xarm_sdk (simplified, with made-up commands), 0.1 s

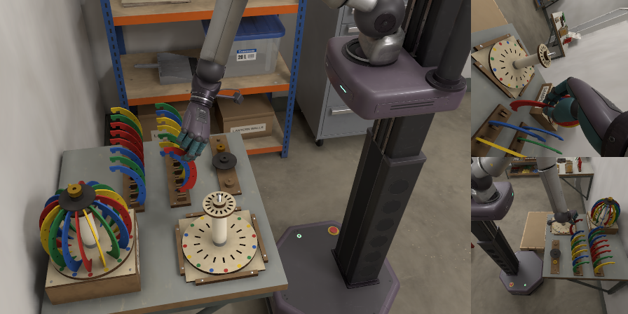R 542 37 196, 50 6 -86, -3 100 6, 0, tips 15 40 125, 23 55 126, 6 54 126, -9 38 59, -21 39 54. Base. Camera 593 923 991, -15 -72 -67, -98 19 1
arm.set_servo_cartesian([541.9, 37.4, 196.1, 176.1, 30.0, 179.6])
arm.set_gripper_position(0)
arm.move_thumb(14.5, 40.2, 124.7)
arm.move_index(23.4, 54.6, 125.5)
arm.move_middle(6.3, 54.5, 125.9)
arm.move_ring(-9.4, 37.6, 59.0)
arm.move_little(-20.6, 38.9, 54.4)
base.move(0.0, 0.0, 0.0)

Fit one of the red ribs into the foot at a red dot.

arm.set_servo_cartesian([497.6, 82.8, 196.5, 175.5, 29.5, 179.8])
arm.move_thumb(16.4, 54.2, 119.7)
arm.move_index(22.3, 49.3, 123.2)
arm.move_middle(6.0, 48.3, 122.7)
arm.move_ring(-9.5, 37.4, 58.5)
arm.move_little(-19.9, 39.1, 54.6)
